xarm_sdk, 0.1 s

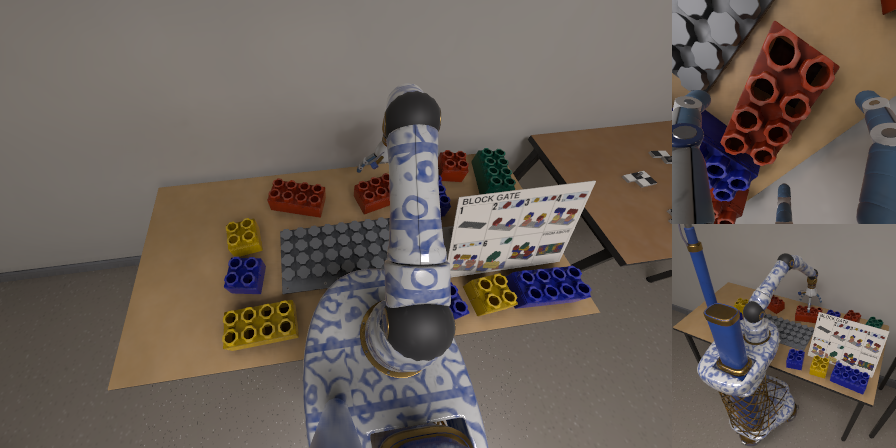R 619 -123 124, 0 0 -100, 97 25 0, 142, tips 0 -92 141, 79 45 141, -79 46 141. Base. Head -8 60. Camera 6 142 859, 50 -7 -87, -14 -99 0
arm.set_servo_cartesian([619.3, -122.7, 124.3, 179.8, 0.0, 104.4])
arm.set_gripper_position(850)
arm.move_thumb(0.0, -91.8, 140.6)
arm.move_index(79.4, 45.5, 140.8)
arm.move_middle(-79.0, 46.1, 140.9)
base.move(0.0, 0.0, 0.0)
head.move(-8.1, 59.9)

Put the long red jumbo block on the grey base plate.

arm.set_servo_cartesian([619.4, -122.7, 116.0, 179.7, 0.0, 104.3])
arm.move_thumb(0.0, -84.8, 145.5)
arm.move_index(75.4, 43.5, 143.8)
arm.move_middle(-75.0, 43.1, 143.9)
